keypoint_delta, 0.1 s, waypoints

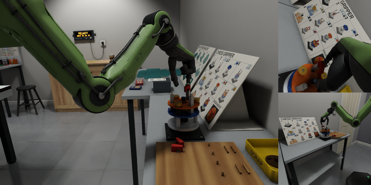R 145 161 683, 8 99 -11, 80 0 60, 29, tips 15 16 124, 15 77 125, 6 43 74, -10 40 66. Base. Camera 352, -1 27 96, 100 5 0

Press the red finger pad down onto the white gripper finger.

R500501500497500497504500503t500499500i500500500m500500500r500500499 B500500500
